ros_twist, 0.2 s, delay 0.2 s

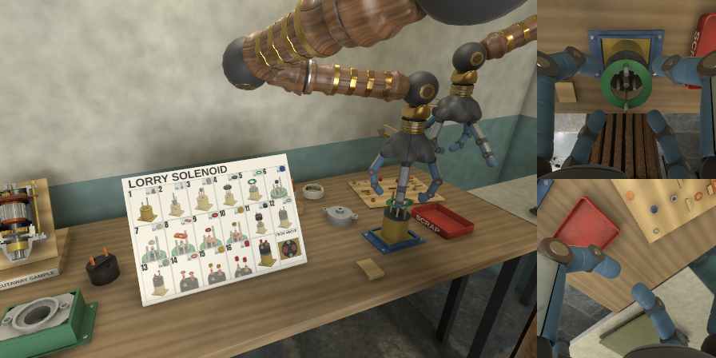R 504 -276 207, 0 0 -100, 2 -100 0, 26, tips 0 -23 163, 144 0 159, 0 22 163, -146 0 158. L 409 -29 155, 0 0 -100, 72 -70 0, 88, tips 0 54 179, 54 0 179, 0 -54 179, -54 0 179. Base. Camera -191 553 569, 86 -28 -43, -32 -95 -3

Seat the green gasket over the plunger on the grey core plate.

right_twist: {linear: {x: 0.000, y: 0.000, z: 0.000}, angular: {x: 0.00, y: 0.00, z: 0.00}}
right_gripper: {position: 0.026}
right_thumb: {thumb_x: 0.000, thumb_y: 0.000, thumb_z: 0.000}
right_index: {index_x: 0.000, index_y: 0.000, index_z: 0.000}
right_middle: {middle_x: 0.000, middle_y: 0.000, middle_z: 0.000}
right_ring: {ring_x: 0.000, ring_y: 0.000, ring_z: 0.000}
left_twist: {linear: {x: 0.003, y: 0.001, z: -0.054}, angular: {x: -0.18, y: 0.74, z: 0.00}}
left_gripper: {position: 0.080}
left_thumb: {thumb_x: 0.000, thumb_y: -0.025, thumb_z: -0.004}
left_index: {index_x: -0.034, index_y: 0.000, index_z: -0.007}
left_middle: {middle_x: 0.000, middle_y: 0.035, middle_z: -0.004}
left_ring: {ring_x: 0.036, ring_y: -0.001, ring_z: -0.006}
cmd_vel: {linear: {x: 0.000, y: 0.000}, angular: {z: 0.00}}
